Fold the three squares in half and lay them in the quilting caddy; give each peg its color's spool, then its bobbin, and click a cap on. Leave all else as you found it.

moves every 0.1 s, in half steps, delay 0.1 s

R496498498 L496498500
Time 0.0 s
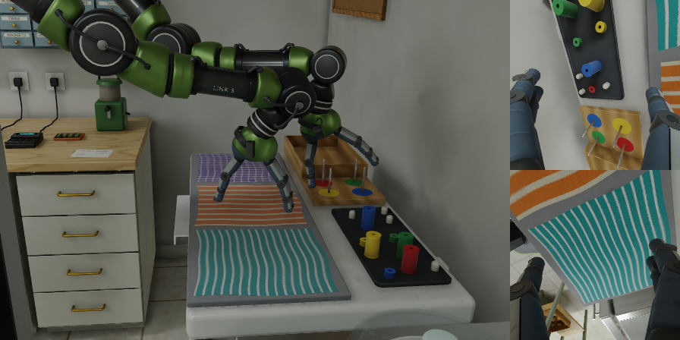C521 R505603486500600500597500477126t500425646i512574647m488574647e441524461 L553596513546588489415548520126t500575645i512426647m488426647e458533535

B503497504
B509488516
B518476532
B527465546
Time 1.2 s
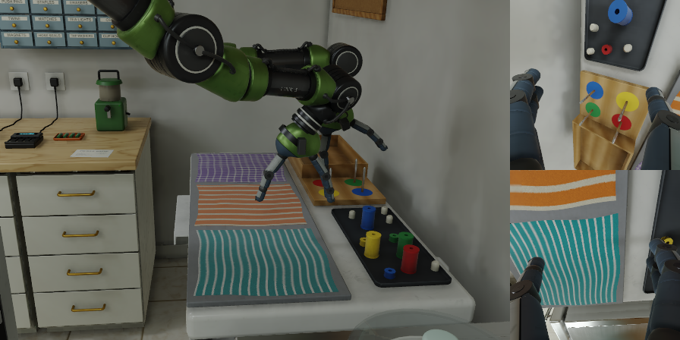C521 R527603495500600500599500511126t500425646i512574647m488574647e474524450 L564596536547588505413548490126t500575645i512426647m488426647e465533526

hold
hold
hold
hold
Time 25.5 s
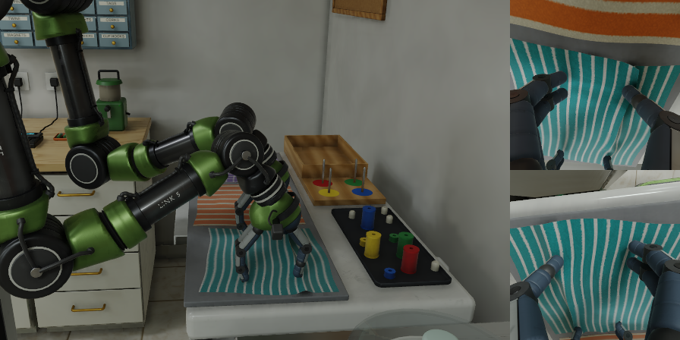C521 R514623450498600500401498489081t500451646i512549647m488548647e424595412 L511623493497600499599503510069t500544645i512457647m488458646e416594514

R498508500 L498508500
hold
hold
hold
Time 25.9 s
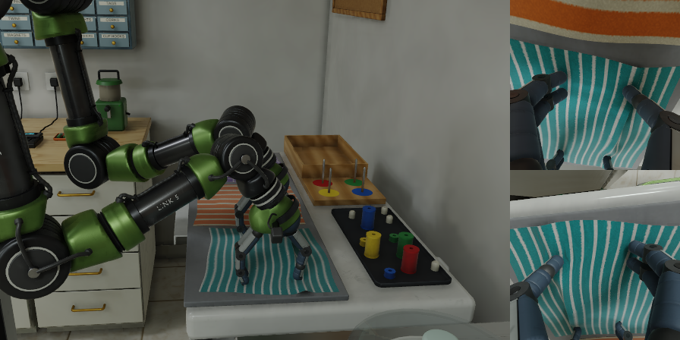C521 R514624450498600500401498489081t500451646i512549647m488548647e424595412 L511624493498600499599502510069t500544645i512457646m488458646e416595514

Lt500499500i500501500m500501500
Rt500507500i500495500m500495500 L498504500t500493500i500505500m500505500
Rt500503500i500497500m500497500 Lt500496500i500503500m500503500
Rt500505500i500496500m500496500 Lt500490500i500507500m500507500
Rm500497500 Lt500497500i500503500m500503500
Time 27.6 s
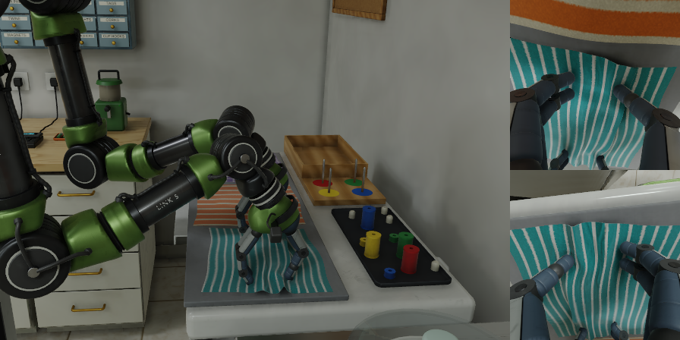C521 R513624450498600499401498489058t500464645i512539646m488539646e424595412 L511624493497600499599503510048t500532645i512467646m488467647e416595514

Rt500489501 Lt500507501
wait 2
Rt500491501
Lt500506501
Rt500501500i500498500m500498500 Lt500499500i500502500m500502500
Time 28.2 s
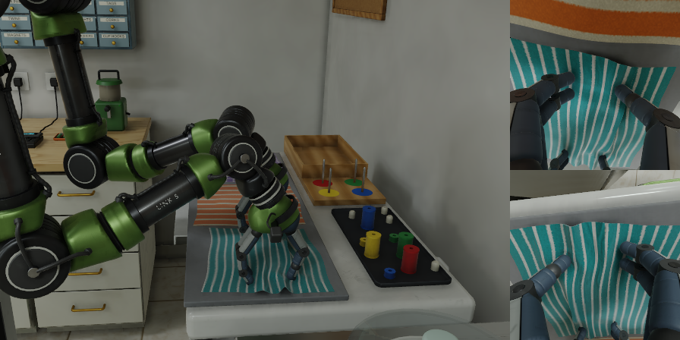C521 R513624451498600499401498489061t500460646i512539646m488539646e424595412 L511624493497600499599503510050t500534645i512467646m488467647e416595514

Rt500515498i500489499m500489499 Lt500491499i500507499m500507499
Rt500503499i500498500m500498500 Lt500496500i500503500m500503500
Rt500517496i500488498m500487498 Lt500489498i500508499m500508499
Rt500500501i500502501m500502501 Lt500502500i500498500m500498500
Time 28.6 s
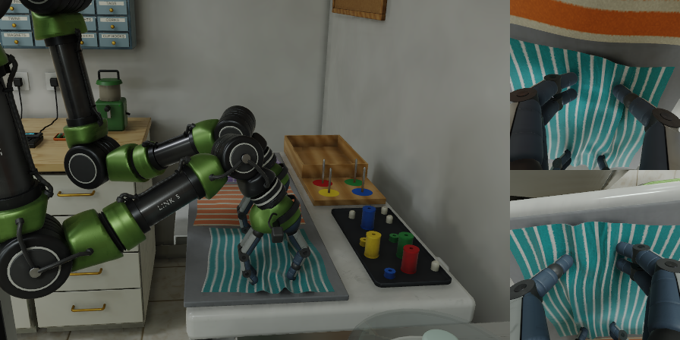C521 R514624451498600499401498489051t500464645i512533646m488533646e424595412 L512624493498600499599503510042t500531645i512471646m488471646e416595514

Lt500503501
Rt500500502i500499501m500500501 Lt500503502i500498501m500498501
Rt500506499i500494499m500494499
Rt500503500i500496500m500496500 Lt500498500i500503500m500503500
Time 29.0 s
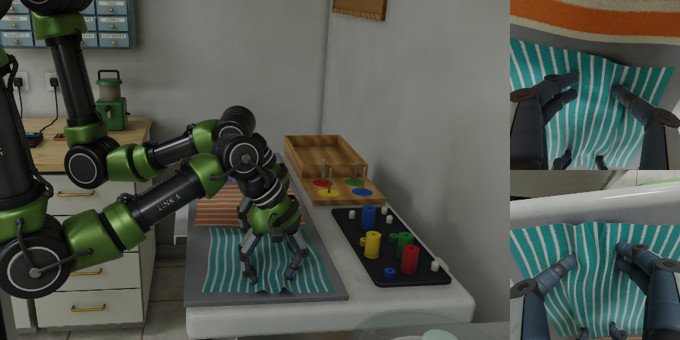C521 R514624451498600499401498489049t500467645i512533647m488533647e424595412 L511624493497600499599503510043t500531645i512470646m488470646e416595514

Rt500507499i500496499m500496499 Lt500493499i500505499m500506499
Rt500500501i500500501m500500501 Lt500498500i500502500m500502500
Rt500510498i500492498m500492498 Lt500492498i500505499m500506499
Rt500521494i500484496m500484496 Lt500501500i500501500m500501500
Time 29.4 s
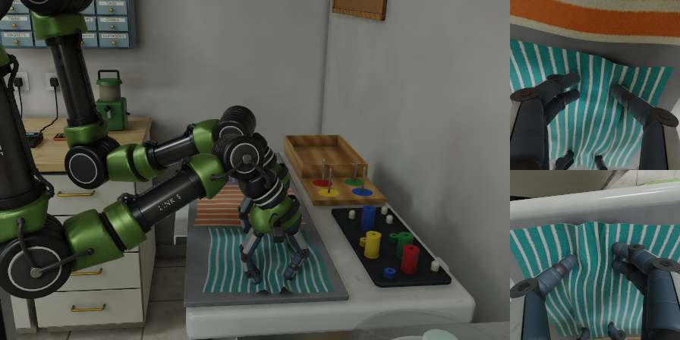C521 R514624451498600499401498489042t500469645i512528646m488528646e424595412 L512624493498600499599503510038t500529645i512474646m488474647e416595514

Rt500530489i500477493m500477493 Lt500490498i500507499m500507499
Rt500521492i500483495m500483495 Lt500501501i500499501m500500501
Rt500507499i500492499m500492499 Lt500492498i500505499m500506498
Rt500499503i500498501m500499501 Lt500481494i500514496m500514496
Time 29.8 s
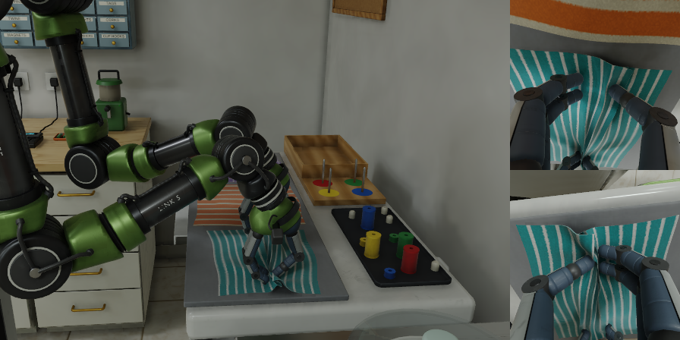C521 R514625450497600499401497489000t500493637i512510642m488509641e424595412 L511624493497600499599503510031t500526644i512478646m488478646e416595514

Rt500492505i500505503m500505503 Lt500474490i500520493m500520493
Rt500485506i500512504m500512504 Lt500480493i500516495m500515495
Rt500484506i500514504m500515504 Lt500493499i500507499m500507499
Rt500487503i500511502 Lt500503504i500500502m500501502
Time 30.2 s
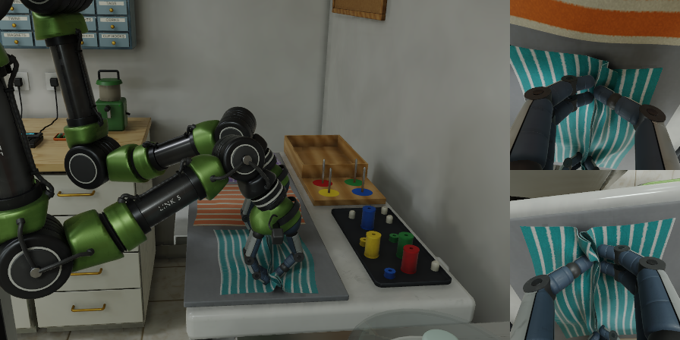C521 R514625450497600499401497489010t500487642i512513644m488513644e424595412 L511625493497600499599503510000t500505637i512493641m488493642e416595514

Rt500489503i500509501m500509501 Lt500506505i500497503m500499503
Rt500489502i500505500m500504500 L500502500t500506504m500498502
Rt500490502i500501500m500501500 Lt500505503i500497502m500498502
Rt500499501i500497500m500497500 Lt500505502m500498501
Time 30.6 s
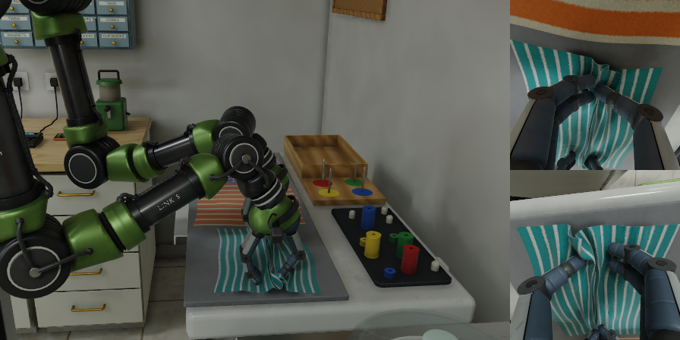C521 R513624450497600499401497489029t500479644i512525647m488525647e424595412 L511625493497600499599504510000t500508641i512491644m488492644e416594514

Rt500509498i500490498m500490498 Lt500509503i500494502m500494502
Rt500500501i500497500m500497500 Lt500511503i500490502m500489502
Rt500505499i500495499m500495499 Lt500512503i500489502m500489502
Rt500512496i500491497m500490497 Lt500512503i500490501m500489501
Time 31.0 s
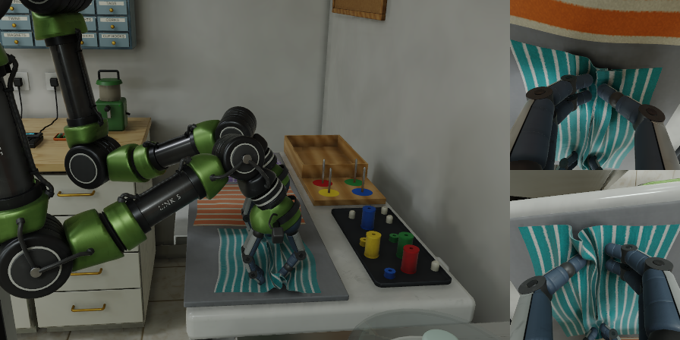C521 R514624451497600499401497489021t500481644i512519646m488519646e424595413 L511625493497600499599504510007t500512643i512487645m488488646e416594514

Ri500491497m500491497 Lt500511503i500492501m500491501
Rt500506498i500495499m500495499 Lt500510502i500492501m500492500
Rt500488504i500508503m500509503 Lt500511503i500492502m500496501
Rt500483505i500511503 Lm500501500
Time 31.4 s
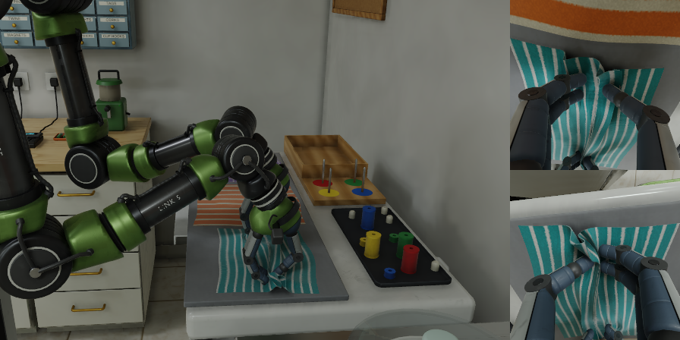C521 R514625450497600499401497489004t500491641i512513644m488512643e424595412 L511624493497600499599503510022t500518644i512481646m488477647e416595514

Lt500508502m500500499
Rt500488503i500507501m500506501 Lt500499500i500503499m500503499
Rt500489503i500502501m500504501 Lt500494498i500507498m500505498
R500500500i500499500 L500500500t500492498i500509498m500507499
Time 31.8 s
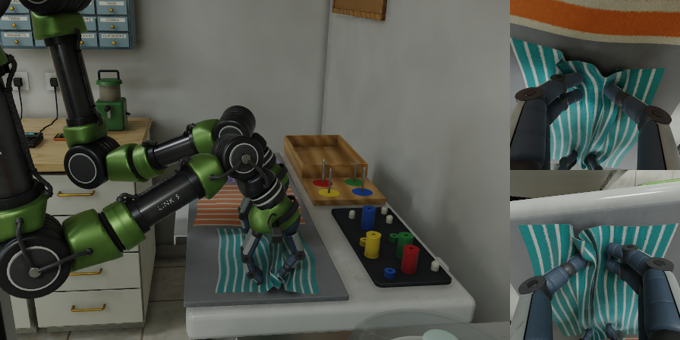C521 R513624450497600499401497489025t500480644i512523646m488521646e424595412 L511624493497600499599503510026t500520645i512477647m488477646e416594514

Rt500490503m500501500
Rt500490503m500499500 Lt500494498i500505499
Lt500496499i500504499m500503499
Lt500496499i500504499m500503499
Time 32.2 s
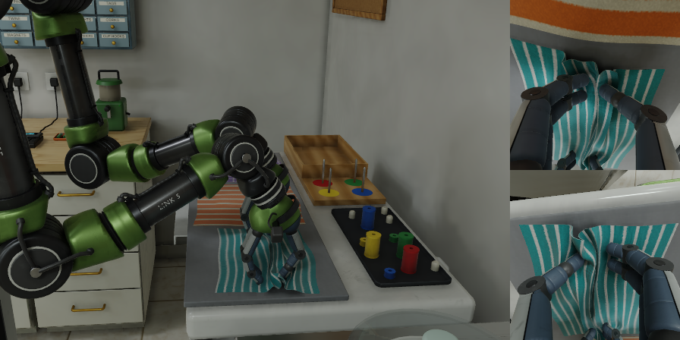C521 R513624450497600499401497489028t500477646i512522647m488523647e424595412 L511624493497600499599504510012t500513643i512485645m488484645e416595514

Lt500500501i500501500m500501500
Lt500502502i500499501m500499501
Lt500503502
Li500498501
Rt500493501 Lt500502501m500499501
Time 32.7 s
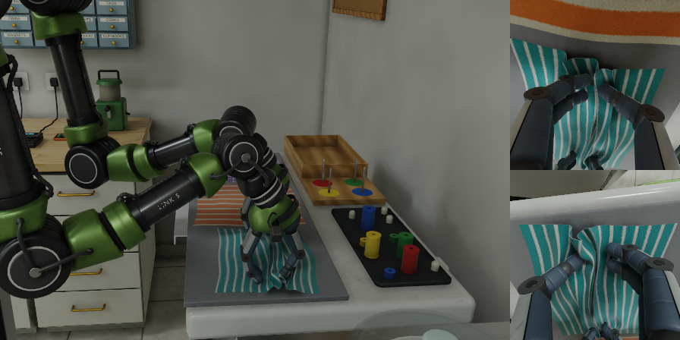C521 R513624450497600499401497489028t500476646i512522647m488522647e424595412 L511624493496600499599504510010t500513644i512486645m488484645e416594514

Lt500511502i500493501m500494501
Lt500512502i500493501m500495501
Rt500494501 Lt500512502
Lt500510501
Rt500495501
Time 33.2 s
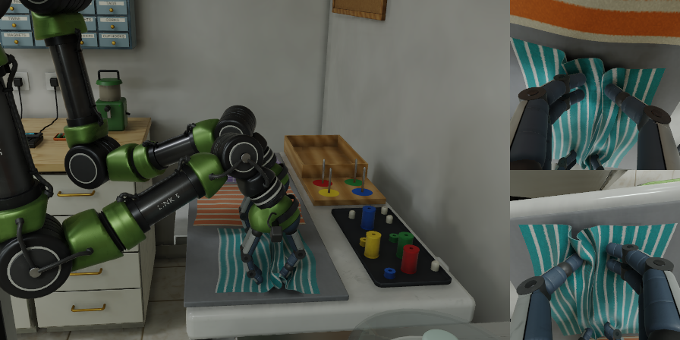C521 R513624450497600499401497489029t500476646i512522647m488522647e424595412 L511624493497600499599504510024t500522645i512480646m488480646e416594514

hold
Rt500496501
Lt500503501
Rt500503501i500495500m500494500 Lt500502501
Rt500505500
Rt500505500i500495500m500494500 Lt500501501
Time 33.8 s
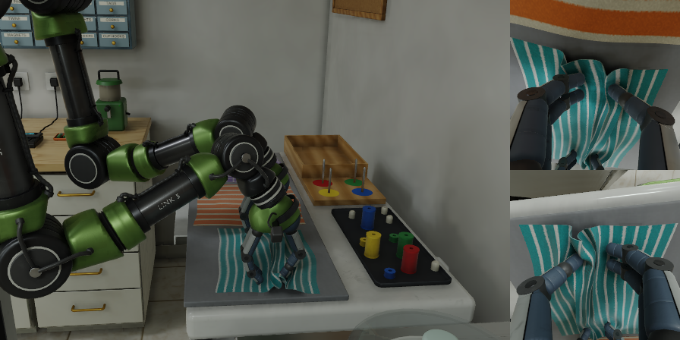C521 R514624451497600499401497489028t500476646i512521646m488521647e424595412 L511624493497600499599503510028t500525645i512480646m488480646e416594514

Rt500506499i500495500m500494499 Lt500501501
Rt500504499i500495500m500494499 Lt500501501
Rt500501500i500495500m500494500 Lt500501501
Ri500495500m500495500
